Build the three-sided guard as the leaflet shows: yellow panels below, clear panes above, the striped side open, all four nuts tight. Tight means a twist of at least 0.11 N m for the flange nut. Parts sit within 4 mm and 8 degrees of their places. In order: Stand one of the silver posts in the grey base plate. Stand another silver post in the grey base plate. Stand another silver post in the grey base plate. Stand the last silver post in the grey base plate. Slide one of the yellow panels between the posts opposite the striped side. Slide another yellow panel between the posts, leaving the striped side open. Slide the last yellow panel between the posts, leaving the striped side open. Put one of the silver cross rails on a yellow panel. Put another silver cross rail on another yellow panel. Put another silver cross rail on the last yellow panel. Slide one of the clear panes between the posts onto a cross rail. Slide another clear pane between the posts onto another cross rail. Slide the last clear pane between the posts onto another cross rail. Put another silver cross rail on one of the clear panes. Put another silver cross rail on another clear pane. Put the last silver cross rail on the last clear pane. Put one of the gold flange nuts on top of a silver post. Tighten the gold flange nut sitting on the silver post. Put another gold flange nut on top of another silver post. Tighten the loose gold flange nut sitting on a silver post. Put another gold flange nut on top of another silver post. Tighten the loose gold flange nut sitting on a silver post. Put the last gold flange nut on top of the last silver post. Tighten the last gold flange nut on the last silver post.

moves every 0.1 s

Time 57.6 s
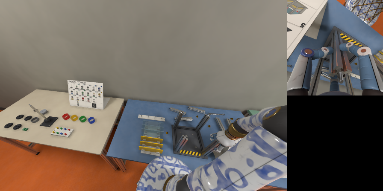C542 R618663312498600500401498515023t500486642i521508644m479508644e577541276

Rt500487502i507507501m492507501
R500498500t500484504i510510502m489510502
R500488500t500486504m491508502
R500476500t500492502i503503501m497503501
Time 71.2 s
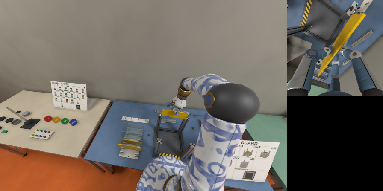C542 R558639361495600497513503599001t500489646i506504646m494504646e550539291

R496509501499500495500t498514492i488489491
R497506501t498514492
Rt498514492
Rt498514492
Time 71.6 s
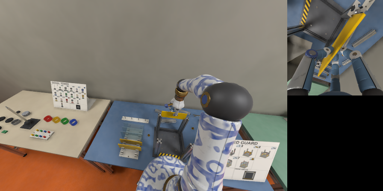C542 R557642361499600496513504599001t500488646i506504646m494504646e548540293

Rt498514492
R500501500t498514492
R501509499t498514492
R501519499t498514492
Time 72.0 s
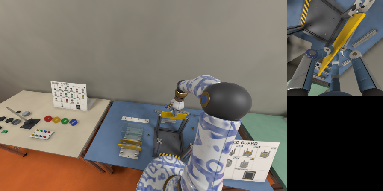C542 R557645361499600497513504599001t500488646i506504646m494504646e549540294

R500528500t498514492
R500533500t498514492
R500535500t498514492
R500536500t498515492
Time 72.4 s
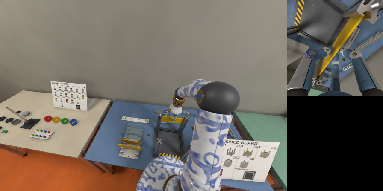C542 R557659361499600496513504599001t500488646i506504646m494504646e550544300

R500535500t498515492
R500535500t498515492
R500535500t498515492
R500536500t498515492
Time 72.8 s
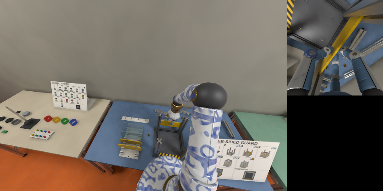C542 R557675361499600496513504599001t500488646i506504646m494504646e551550308

R500535500t498515492
R500534500t498515492
R500529500t498515492
R500523500t498515492
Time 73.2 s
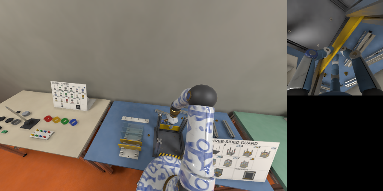C542 R557688361499600496513504599001t500488646i506504646m494504646e552558316

R500516500t498515492m511491492
R500512500t498515492
R500510500t498515492
R500508500t498515492
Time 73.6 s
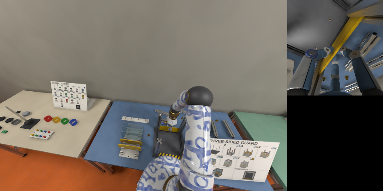C542 R557694361499600496513504599001t500488646i506504646m494504646e552562320

Rt498515492
Rt498515492
Rt498515492m511491493
Rt498515492
Rt499511494i491492493m508493495
Rt500504498i497497498m503498498
R500500500t500499500i501500500m499500500
Rt500499500i501501500m499501500
R500498500t500499500i502501500m498501500
R500487500t500498500i502501500m498501500
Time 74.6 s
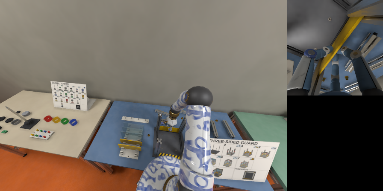C542 R557694361499600497513504599005t500486647i508505646m492505646e552562320

R500474500
R500457499t500493499i508504500m492504500
R500444499t500493499i510505500m490505500
R499436500t500495500
